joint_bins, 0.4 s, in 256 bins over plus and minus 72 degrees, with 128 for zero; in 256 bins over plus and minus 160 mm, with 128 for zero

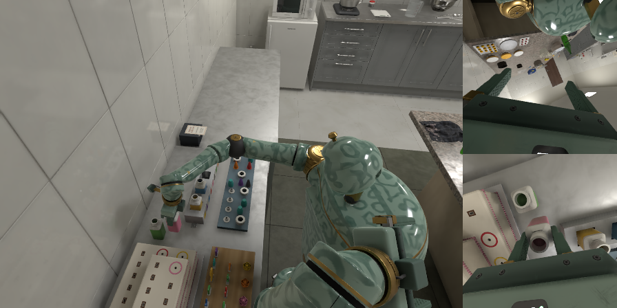R joints 103 26 -91 67 -128 104 26, 646 -188 942, 14 -4 -99, -28 -96 0, 44. L joints 118 5 8 83 -132 -144 32, 183 265 1436, -84 -25 -48, -5 -84 54, 110. Torso joints 257. Base. Camera 483 421 1846, -8 -72 -69, -99 11 0

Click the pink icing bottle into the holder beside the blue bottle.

139 149 126 139 132 135 113 90 128 128 128 128 128 128 128 255 128 128 128 128
